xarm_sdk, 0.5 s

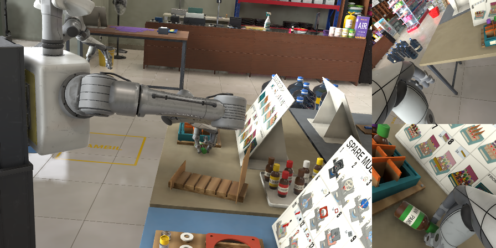R 626 -92 21, 0 0 -100, 94 -35 0, 8, tips 16 32 134, 17 66 135, 7 48 75, -11 44 67. L 453 500 246, 0 0 -100, -100 0 0, 104, tips 9 10 133, 25 -112 135, 7 -113 135, -11 -113 131. Base. Camera -430 -1271 655, 60 74 -32, 79 -61 7
right.set_servo_cartesian([626.4, -92.5, 20.5, -179.9, -0.3, 69.6])
right.set_gripper_position(67)
right.move_thumb(15.5, 32.3, 134.4)
right.move_index(16.8, 65.7, 135.5)
right.move_middle(6.6, 47.6, 75.5)
right.move_ring(-10.7, 44.1, 66.6)
left.set_servo_cartesian([453.3, 500.2, 246.3, 179.9, -0.1, -90.0])
left.set_gripper_position(850)
left.move_thumb(8.8, 9.9, 133.1)
left.move_index(24.9, -112.5, 134.8)
left.move_middle(6.5, -112.6, 135.3)
left.move_ring(-11.3, -113.2, 131.3)
base.move(0.0, 0.0, 0.0)

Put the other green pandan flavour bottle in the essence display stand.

right.set_servo_cartesian([630.1, -83.8, 53.1, -180.0, 0.3, 69.6])
right.set_gripper_position(0)
right.move_thumb(15.6, 36.7, 133.5)
right.move_index(17.1, 62.3, 134.5)
right.move_middle(6.6, 47.6, 73.3)
right.move_ring(-10.7, 44.3, 66.2)
left.set_servo_cartesian([453.4, 500.3, 246.2, 179.9, -0.1, -90.0])
